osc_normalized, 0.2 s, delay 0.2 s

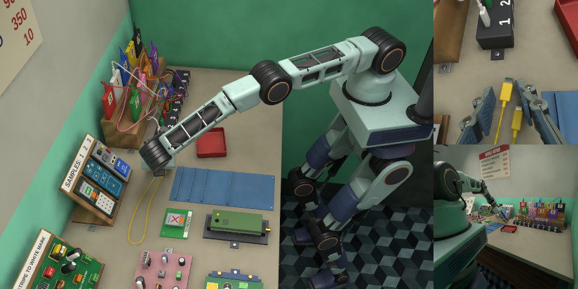R 686 0 25, -4 -62 -78, -100 7 -1, 35. Base. Camera 676 949 1044, -13 -69 -71, -98 18 0

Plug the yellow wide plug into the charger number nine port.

[-0.001, 0.001, -0.012, -0.011, 0.017, -0.014, 1.00, 0.000, 0.000, 0.000]
